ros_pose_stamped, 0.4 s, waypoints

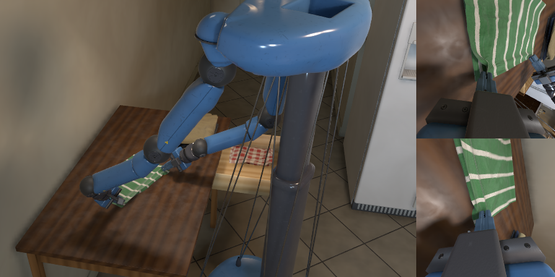R 483 -4 827, 72 21 -66, 67 0 74, 2. L 483 282 829, 4 -65 -76, -17 -75 64, 2. Base. Camera -596 1252 2041, 47 -70 -54, -82 -58 3
right_pose: {position: {x: 0.4834, y: -0.0043, z: 0.8271}, orientation: {x: 0.612, y: 0.673, z: 0.353, w: 0.217}}
right_gripper: {position: 0.0017}
left_pose: {position: {x: 0.4826, y: 0.2822, z: 0.8287}, orientation: {x: 0.935, y: -0.071, z: 0.049, w: 0.344}}
left_gripper: {position: 0.0024}
base: {forward: 0.0000, left: 0.0000, turn_left: 0.000}

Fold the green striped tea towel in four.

right_pose: {position: {x: 0.4835, y: -0.0044, z: 0.8270}, orientation: {x: 0.612, y: 0.673, z: 0.353, w: 0.218}}
right_gripper: {position: 0.0157}
left_pose: {position: {x: 0.4818, y: 0.2825, z: 0.8284}, orientation: {x: 0.935, y: -0.072, z: 0.049, w: 0.344}}
left_gripper: {position: 0.0164}
base: {forward: -0.0001, left: 0.0000, turn_left: 0.000}
